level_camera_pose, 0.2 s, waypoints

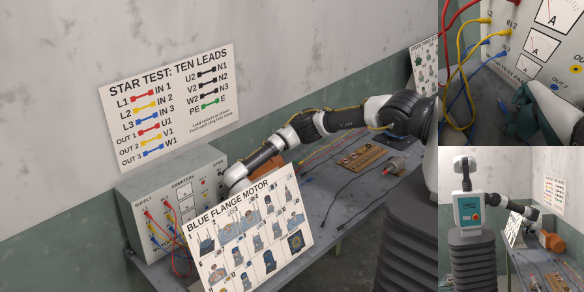R -116 976 992, -15 94 -29, -85 2 52, 13, tips 17 27 106, 17 67 108, 6 43 74, -10 40 66, -22 39 59. Base. Camera 1004, -5 52 85, 100 9 0
R471744498485594471415502552013t500500500i500500500m500500500r500500500l500500500 B500500500

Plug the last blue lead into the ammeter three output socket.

R469745497484594471415501552013i500499500l501500500
